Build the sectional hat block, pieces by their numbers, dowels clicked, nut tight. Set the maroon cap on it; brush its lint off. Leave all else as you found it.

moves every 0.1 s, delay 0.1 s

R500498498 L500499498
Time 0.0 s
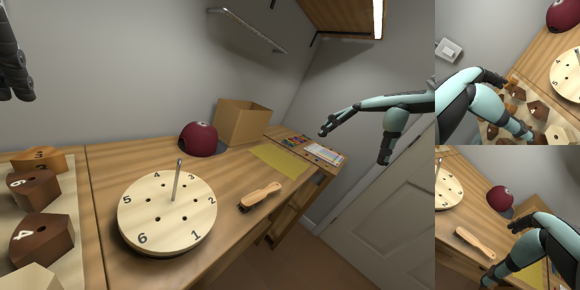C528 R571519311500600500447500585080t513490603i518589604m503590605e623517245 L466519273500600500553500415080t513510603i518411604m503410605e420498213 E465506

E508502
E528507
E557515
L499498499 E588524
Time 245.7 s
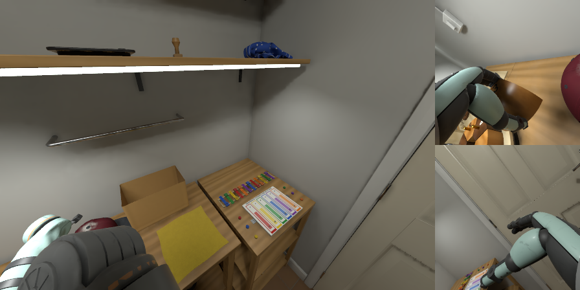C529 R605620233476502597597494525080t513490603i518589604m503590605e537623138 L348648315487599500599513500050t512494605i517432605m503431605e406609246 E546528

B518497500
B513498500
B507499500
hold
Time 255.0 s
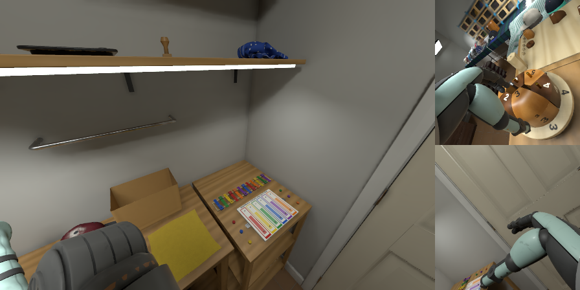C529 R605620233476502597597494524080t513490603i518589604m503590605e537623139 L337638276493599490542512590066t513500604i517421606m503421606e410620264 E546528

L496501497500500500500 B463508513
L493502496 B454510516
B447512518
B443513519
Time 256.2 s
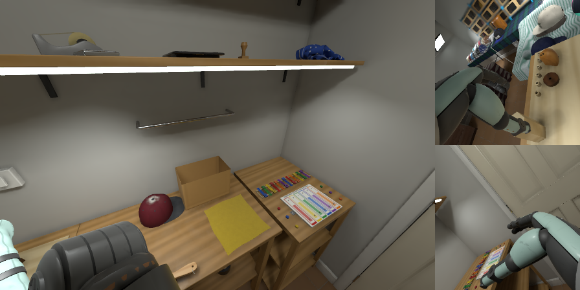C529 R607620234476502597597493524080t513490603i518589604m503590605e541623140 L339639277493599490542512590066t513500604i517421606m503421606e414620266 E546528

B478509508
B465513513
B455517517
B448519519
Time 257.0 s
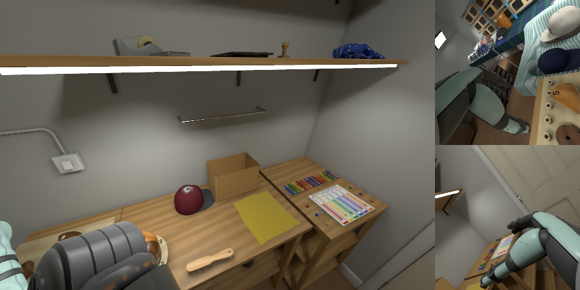C529 R606620233476502597597493524080t513490603i518589604m503590605e540623139 L338639276493599490542512590066t513500604i517421606m503421606e413620265 E546528

B463514514
B474510510
B487505505
B493503502
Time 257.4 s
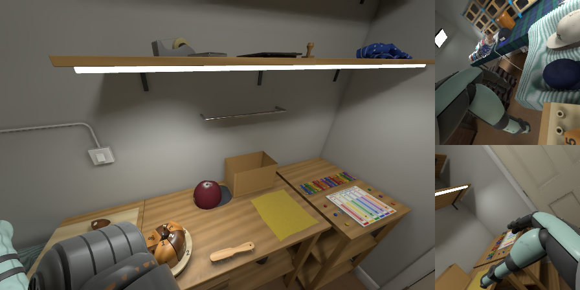C529 R607620233476502597597493524080t513490603i518589604m503590605e541623140 L338639277493599490542512590066t513500604i517421606m503421606e413620265 E546528

B488506504
B477512509
B465518514
B455523517
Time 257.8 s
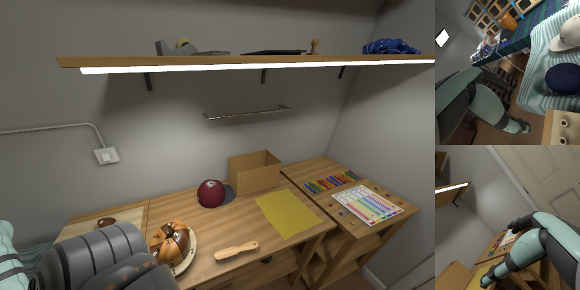C529 R604621232475502597597495525080t513490603i518589604m503590605e533622137 L335636276492599489541513590066t513500604i517421606m503421606e406619263 E546528

B449526519
B447527520
B448526519
B452524518
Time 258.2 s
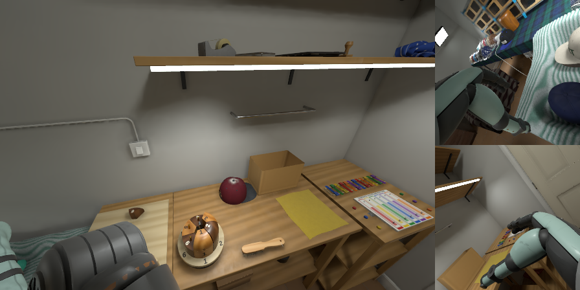C529 R606619233476502597597493524080t513490603i518589604m503590605e539623139 L338639276493599490542512590066t513500604i517421606m503421606e413619264 E546528

B458521516
B467517513
B478511508
L504497501 B490505504
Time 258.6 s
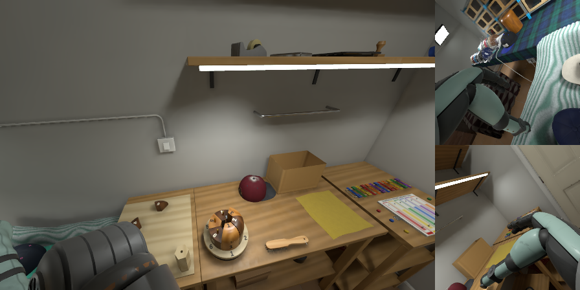C529 R606620233476502597597493524080t513490603i518589604m503590605e540623140 L338639277493599490542512590066t513500604i517421606m503421606e413620265 E546528

hold
hold
hold
hold
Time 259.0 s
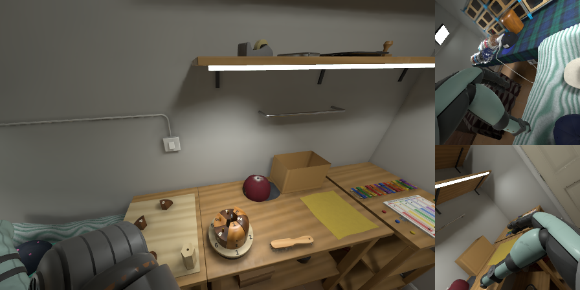C529 R606620233476502597597494524080t513490603i518589604m503590605e539623139 L338638276493599489542513590066t513500604i517421606m503421606e412620265 E546528

hold
hold
hold
hold
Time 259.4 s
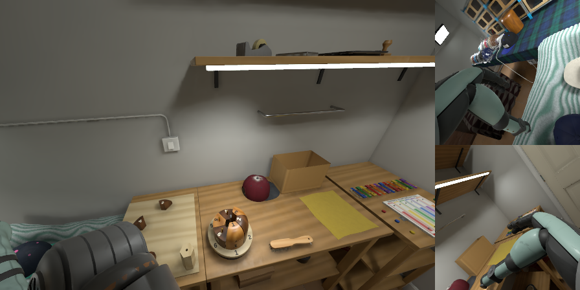C529 R605620233476502597597493524080t513490603i518589604m503590605e538623139 L337639276493599490542512590066t513500604i517421606m503421606e411620264 E546528

hold
L509501511500505500500
L516506523501511500500
L524510535501518499500
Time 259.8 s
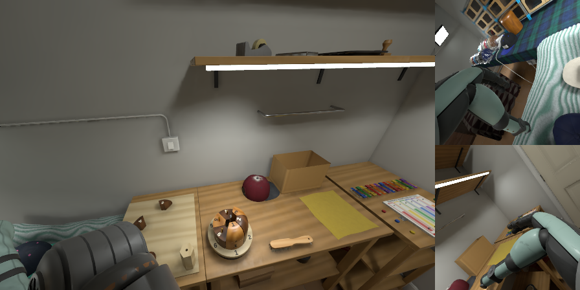C529 R605620233476502597597494525080t513490603i518589604m503590605e538623139 L338639278493599490544512589066t513500604i517421606m503421606e412621264 E546528

L531513545501523498500e517511495
L535514551501525498500e514509494
L536514552501525498500e510506495
L536515552501525498500e506504497
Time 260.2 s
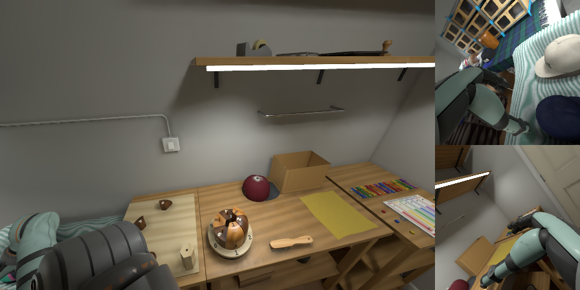C529 R605620233476502597597494524080t513490603i518589604m503590605e538623139 L351645297492599493571511570066t513500604i517421606m503421606e419626263 E546528

L536515552501526498500e502501499
L535515553501526498500e499500502
L535515553501526497500e495498506
L536515552501526497500e492496509
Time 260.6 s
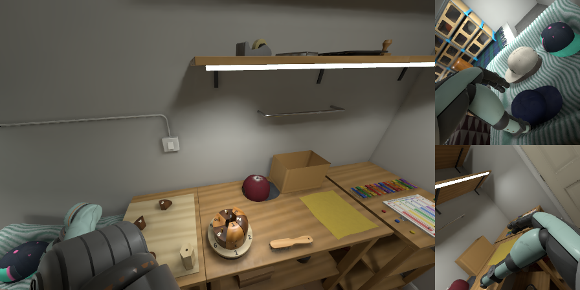C529 R605620233476502597597494524080t513490603i518589604m503590605e538623139 L367652320492600497592509537066t513500604i517421606m503421606e420627263 E546528

L536514553501526498500e491495513
L535515553501526498500e490494518
L535515553500526497500e489493521
L535515552500525497500e490493525
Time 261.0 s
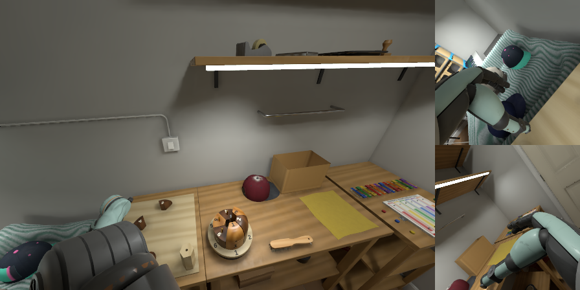C529 R605620233476502597597494525080t513490603i518589604m503590605e538623139 L382659343494600500600506498066t513500604i517421606m503421606e417625269 E546528

L532514549500524498500e492493526
L524514537500519499500e495494521
L516513523500512499500e497496514
L508507512501506499500
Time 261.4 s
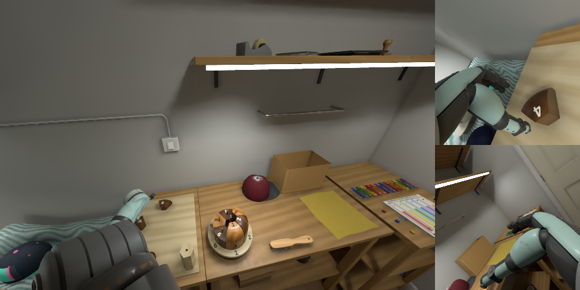C529 R605620233476502597597494525080t513490603i518589604m503590605e537623138 L396667363497600500594503465066t513500604i517421606m503421606e414622280 E546528

hold
hold
hold
L501499500
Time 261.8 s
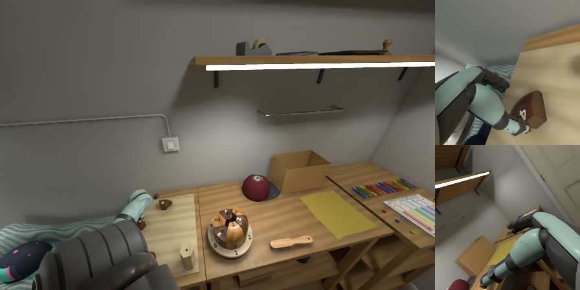C529 R605620233476502597597494525080t513490603i518589604m503590605e538623139 L398669366498600501592502460066t513500604i517421606m503421606e414622282 E546528

hold
L501504500
L500512500
L500517499
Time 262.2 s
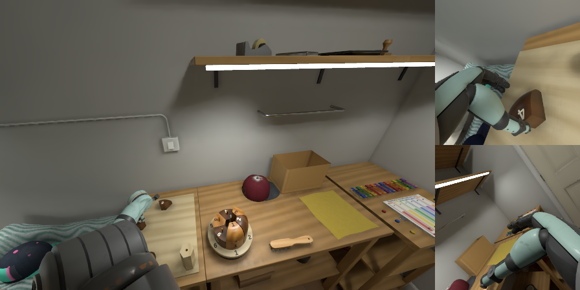C529 R605620233476502597597494524080t513490603i518589604m503590605e537623138 L398671366498600501592502460066t513500604i517421606m503421606e414622282 E546528

L500521499
L501520500
L501514500
L501507500
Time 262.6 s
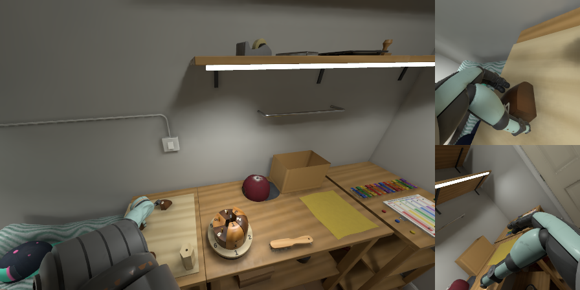C529 R605620233476502597597494524080t513490603i518589604m503590605e538623139 L398680366498600501592502460066t513500604i517421606m503421606e415623282 E546528

L501502500
hold
hold
Lt500495500i501502500m500505500
hold
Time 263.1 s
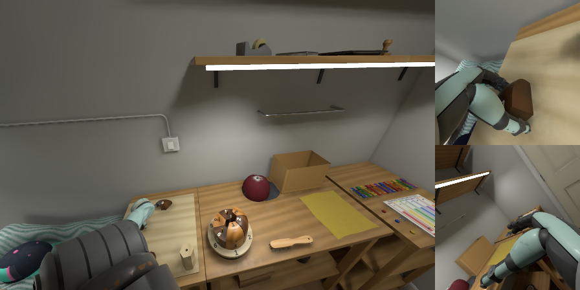C529 R605620233476502597597494524080t513490603i518589604m503590605e538623139 L398681366498600501592502460066t513500604i517421606m503421606e416623283 E546528

Lt500495500
Lt500495500i500502500m500505500
Lt500495500i500502500m500505500
Li500503500m500505500
Lt500496500m500505500
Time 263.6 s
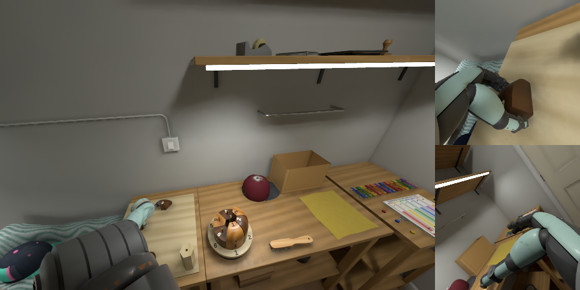C529 R605620233476502597597494524080t513490603i518589604m503590605e537623139 L398681366498600501592502460054t513493605i518424606m503429606e416623283 E546528

Lt500501500i500502499m500500499
Li500502499
Li500503500
Li500506500
hold
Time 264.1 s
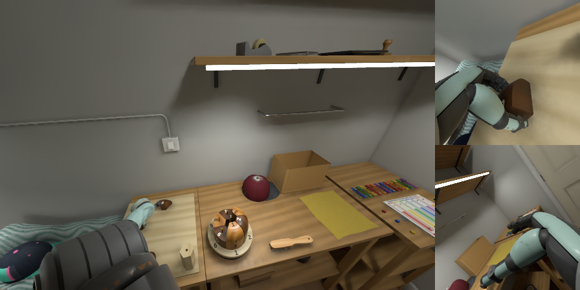C529 R605620233476502597597494524080t513490603i518589604m503590605e538623139 L398681366498600501592502460052t513494605i518428605m503429605e416623283 E546528

Li499500500
Lt500490500i500503500m500502500
Lt501481498i500509499m500505499
Lt501476496i500514498m500507499
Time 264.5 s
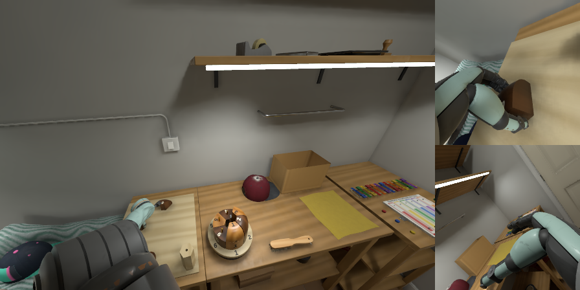C529 R605620233476502597597494524080t513490603i518589604m503590605e537623139 L398681366498600501592502460051t513494605i518430605m503429605e416623283 E546528

Lt501478497m500507499
Lt501478496i499517498m500509499
hold
Li499516498
Lt502477496
L503492500
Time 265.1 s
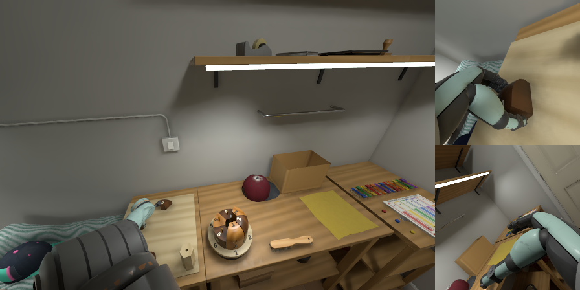C529 R605620233476502597597494524080t513490603i518589604m503590605e538623139 L398681366498600501592502460047t513491604i518431605m503431605e416623283 E546528

L508481500500501499500e497498497
L522474501500505500500e498499495
L542474501500510500500
L554476505500513500500
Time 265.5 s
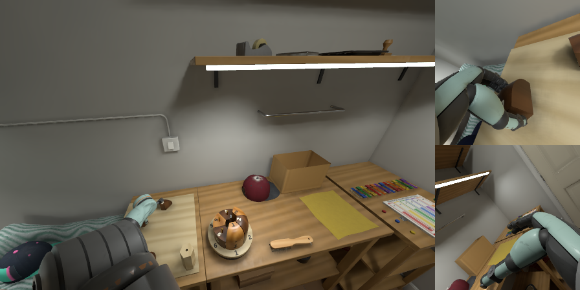C529 R605620233476502597597494524080t513490603i518589604m503590605e538623138 L405673366498600501589502455047t513491604i518431605m503431605e415623281 E546528

L558478514500515500500
L559479520500516500500e515506521
L559479520500515500500e516505524
L559479517500514500500e521506524
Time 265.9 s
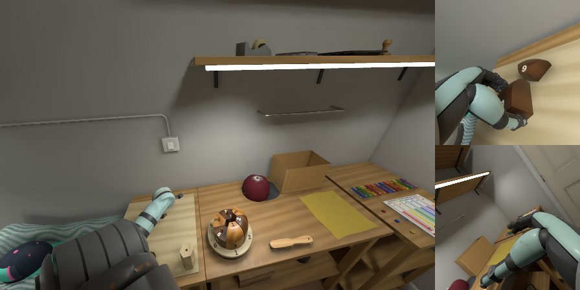C529 R605620233476502597597494524080t513490603i518589604m503590605e537623139 L430664372498600502577503436047t513491604i518431605m503431605e421627285 E546528

L560479513500514499500e524507522
L561478508500514499500e527507520
L561478504500513500500e530507519
L561479500500513500500e531507517
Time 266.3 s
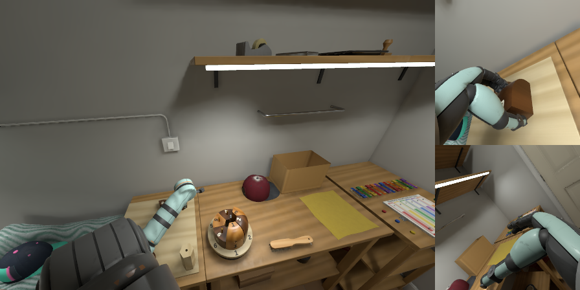C529 R605620233476502597597494524080t513490603i518589604m503590605e537623138 L457655377499600502561503421047t513491604i518431605m503431605e432630295 E546528

L560479496500513499500e533506514
L560479492500513499500e535505511
L559479489500514500500e536504509
L557479485499514500500e536503507
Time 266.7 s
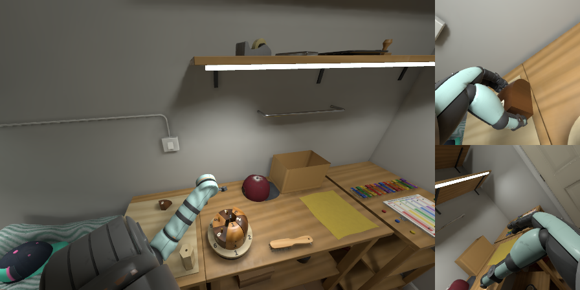C529 R605620233476502597597494524080t513490603i518589604m503590605e537623138 L484646375499600503544503410047t513491604i518431605m503431605e446632301 E546528

L555480482499514499500e535502504
L548483482500512499500e530501501
L535489485500509500500
L520494490500506500500
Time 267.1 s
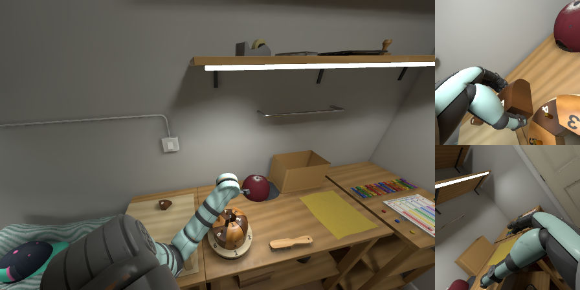C529 R605620233476502597597494524080t513490603i518589604m503590605e537623139 L506639367499600502526503403047t513491604i518431605m503431605e461634303 E546528

L507497496500503499500
hold
L499499500
hold
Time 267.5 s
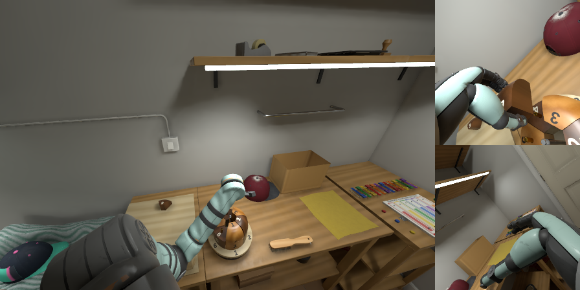C529 R605620233476502597597494524080t513490603i518589604m503590605e537623139 L510638365500600503522502402047t513491604i518431605m503431605e465634303 E546528

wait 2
L498499499
hold
Lt500477496
hold
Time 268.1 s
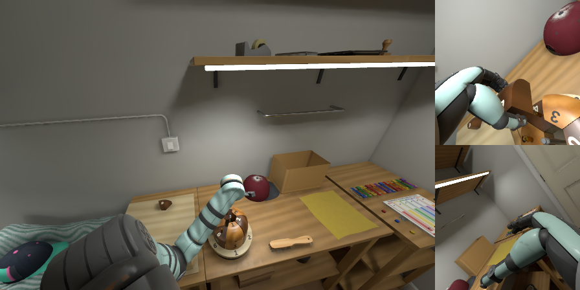C529 R605620233476502597597494524080t513490603i518589604m503590605e537623139 L510638365500600502522502402047t513491604i518431605m503431605e464634303 E546528

hold
L500506500500501501500
L501515500501503502500
L501519499
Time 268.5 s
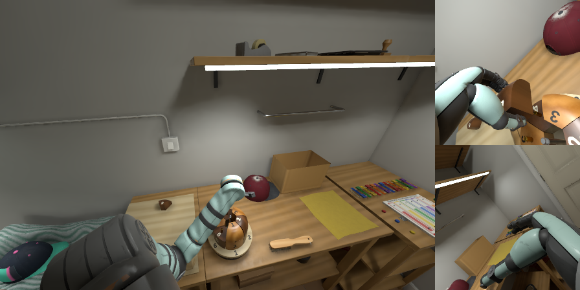C529 R605620233476502597597494524080t513490603i518589604m503590605e537623139 L510639365499600502521502402047t512491604i518431605m503431605e463634303 E546528

L500520498e485500501
L499517498e487500501
L500511498e493500499
L500505498
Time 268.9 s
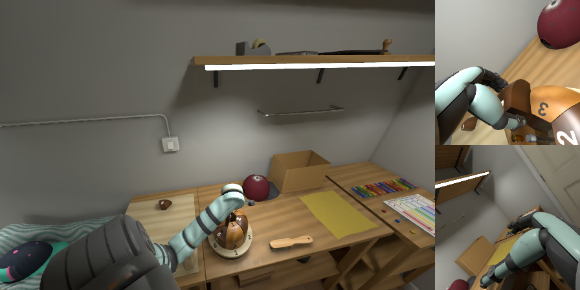C529 R605620233476502597597494525080t513490603i518589604m503590605e537622138 L510648365498600503519504402047t512491604i518431605m503431605e457633303 E546528

hold
hold
hold
L501500500500499500500
L501503500t502477496
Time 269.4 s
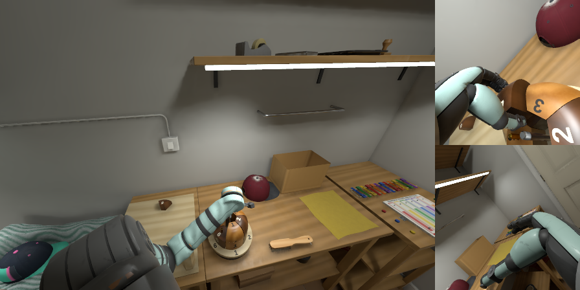C529 R605620233476502597597494524080t513490603i518589604m503590605e537623138 L510650364498600503519504402047t512491604i518431605m503431605e456634303 E546528

L501504500500499500500
L500504500
hold
hold
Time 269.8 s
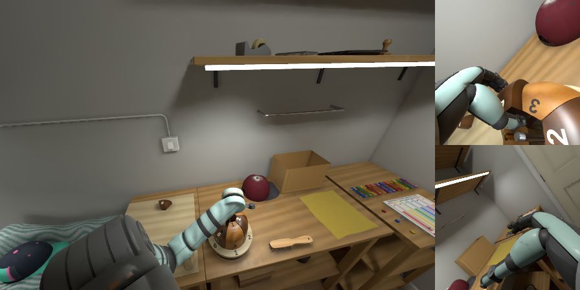C529 R605620233476502597597494524080t513490603i518589604m503590605e537623138 L510652364498600503521504402047t512491604i518431605m503431605e456634302 E546528

hold
L500504501
L500509501
L499510500
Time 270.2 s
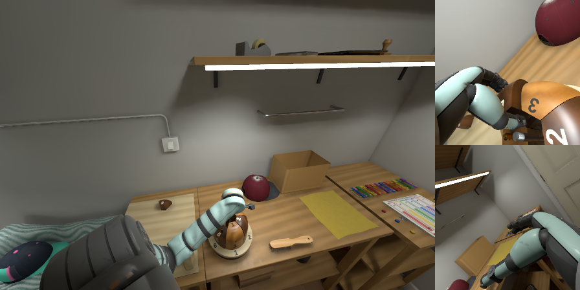C529 R605620233476502597597494524080t513490603i518589604m503590605e537623139 L510653364498600503521504402047t512491604i518431605m503431605e456634302 E546528

L499510500
L500507500
hold
hold
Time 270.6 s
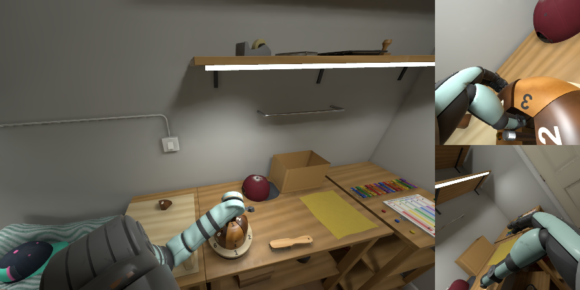C529 R605620233476502597597494524080t513490603i518589604m503590605e537623139 L510656364498600503521504402047t512491604i518431605m503431605e454634302 E546528

hold
Lt501488499i500508499m500504499
Lt500501500i500501500m500501500
Li500499500m500499500
Lt500501500i500498500m500498500
Lt500501500i500498500m500497500
Lt500502500i500497500m500497500
Lt500506500i500495500m500495500
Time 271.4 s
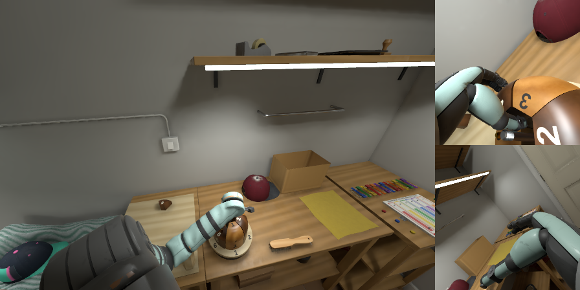C529 R605620233476502597597494524080t513490603i518589604m503590605e537623138 L510657364498600503521504402052t512494604i518428605m503428605e454634302 E546528

Lt501504500i500496500m500497500
Li500498500m501498500
Lt501501500
L500493500
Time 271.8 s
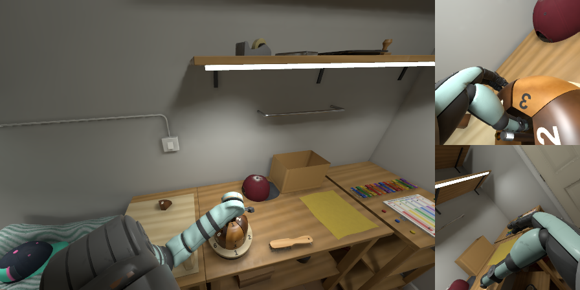C529 R605620233476502597597494525080t513490603i518589604m503590605e537623138 L510657364498600503521504402060t512497604i518424605m503425605e454634302 E546528

L500482500e505500502
L500474500e509500502
L500471501e514500502
L498477508
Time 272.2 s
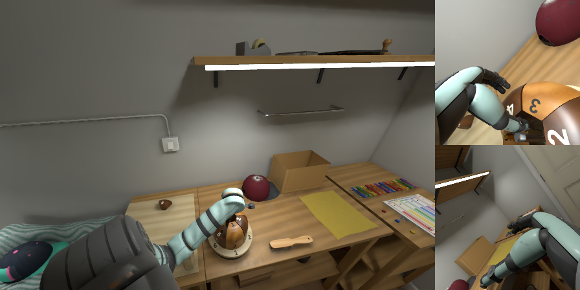C529 R605620233476502597597494524080t513490603i518589604m503590605e537623138 L510650364499600503521504402060t513498605i518424605m504425605e456634303 E546528

L494489520
L494500522t500499500
L496506515
L497508508
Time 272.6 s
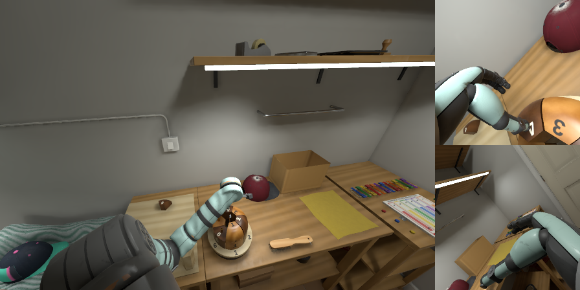C529 R605620233476502597597494524080t513490603i518589604m503590605e537623139 L509645371498600503521503402060t513498605i518424605m504425605e458632307 E546528

L499509503
L500507501
hold
hold
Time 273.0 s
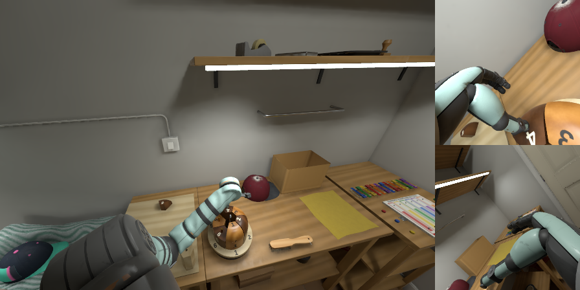C529 R605620233476502597597494524080t513490603i518589604m503590605e537623139 L508648374499600503521503402060t512498604i518424605m504425605e457631309 E546528

hold
hold
L495491499501505501500t501501500i500499500m500499500e490498502
L488479498501511500500t501500501e480496504
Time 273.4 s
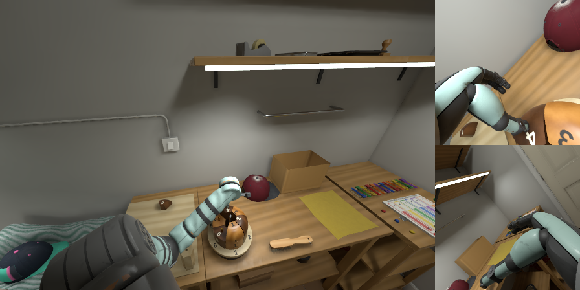C529 R605620233476502597597494524080t513490603i518589604m503590605e537623139 L508648374499600502521502402060t512498604i518424605m504425605e457631309 E546528

L476481497502521500500t500501500e454489503
L464492495502531500500m500499500
L458501493501537499500
L456506491501539499500
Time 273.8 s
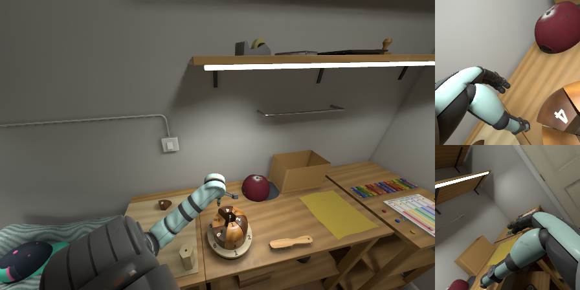C529 R605620233476502597597494525080t513490603i518589604m503590605e537623138 L498642372499600504490504401062t513498605i518423605m504424605e437626309 E546528

L455508491501538499500e432459478
L454509491501538499500e443457477
L452510489501538498500e453454481
L450510489500538498500e465458485
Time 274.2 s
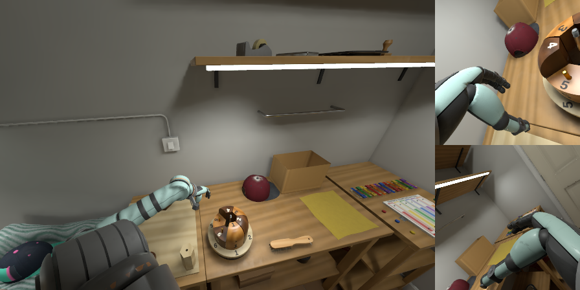C529 R605620233476502597597494525080t513490603i518589604m503590605e538623139 L479646368503600505436506424062t513498604i518423605m504423605e407608301 E546528

L448509492500537499500e480473489
L446509494501537499500
L445510492500538498500
L445510490499538498500
